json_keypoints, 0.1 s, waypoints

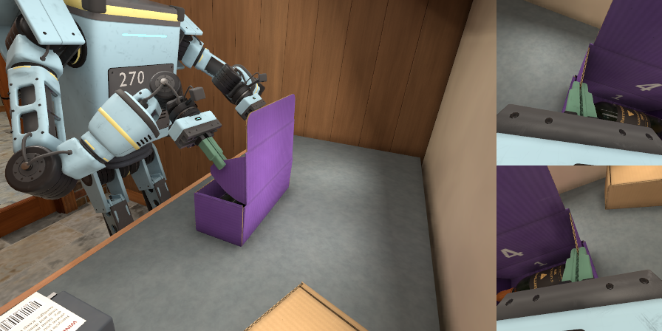R 491 -183 196, 75 -8 -66, -11 -99 0, 2. L 485 123 197, 75 8 -65, 12 -99 1, 2. Base. Camera 805 -673 450, -41 82 -41, 89 46 3
{"right": {"points": [401.3, -173.2, 275.2, 492.5, -171.7, 196.4, 490.2, -193.4, 196.4]}, "left": {"points": [394.4, 112.9, 275.7, 486.0, 111.7, 197.3, 483.4, 133.5, 197.1]}, "base": [0.0, 0.0, 0.000]}

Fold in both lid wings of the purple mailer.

{"right": {"points": [345.6, -182.9, 192.1, 460.6, -177.5, 156.7, 459.6, -197.5, 156.1]}, "left": {"points": [343.1, 122.2, 191.6, 458.6, 121.1, 157.6, 456.8, 141.0, 156.8]}, "base": [-0.1, 0.0, 0.000]}
